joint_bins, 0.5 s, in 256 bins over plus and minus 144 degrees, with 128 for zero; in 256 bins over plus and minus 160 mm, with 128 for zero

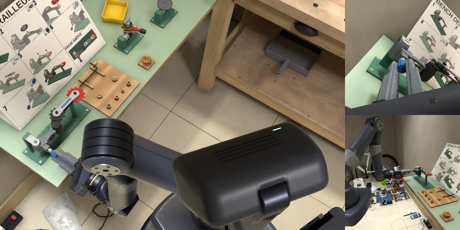R joints -56 55 122 -147 88 122, 418 308 72, 93 38 0, 21 -52 83, 14. Torso joints 420. Base. Camera -107 352 1147, 37 -31 -87, -56 -83 6

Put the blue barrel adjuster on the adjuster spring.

128 128 128 128 128 164 67 128 128 128 128
